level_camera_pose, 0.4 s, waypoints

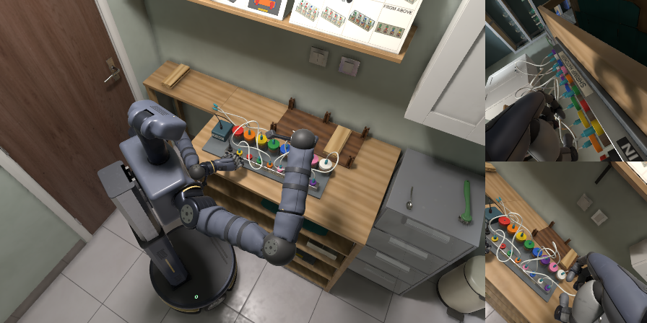R 175 916 688, 0 100 0, 32 0 95, 10, tips 18 29 106, 18 65 108, 7 43 74, -10 40 66, -22 39 60. L -63 1242 925, 41 16 90, -91 -1 42, 15, tips 16 -26 106, 17 -68 108, 7 -44 72, -10 -41 62, -21 -39 56. Base. Camera 2204, -2 81 58, 100 3 0
R544729422500600500532500595010t500500500i500500500m500500500r500500500l500500500 L484811481541516590409499542015t500500500i500500500m500500500r500500500l500500500 B500500500

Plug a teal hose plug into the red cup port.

Rl500500499 L486810479543516589410500543015m500500502r500500504l500500503
